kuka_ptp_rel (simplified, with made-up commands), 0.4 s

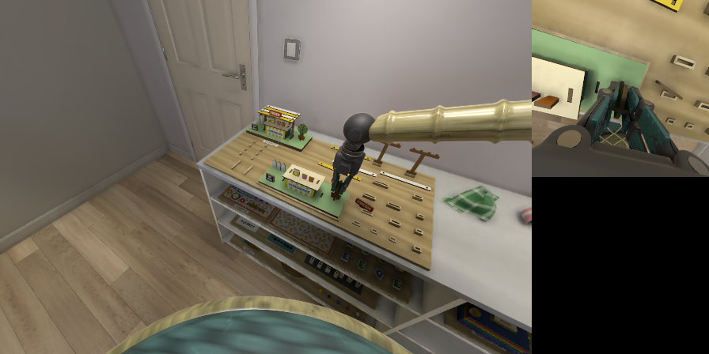R joints 120 43 53 115 105 68 86, 669 -175 101, 0 -1 -100, -40 -91 1, 17. Torso joints 577. Base. Head 9 44. Camera 132 12 630, 71 11 -69, 15 -99 0

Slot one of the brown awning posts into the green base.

PTP_REL {A1 2.99, A2 0.78, A3 1.47, A4 -0.30, A5 2.86, A6 2.83, A7 -3.88}
GRIP(34.0)
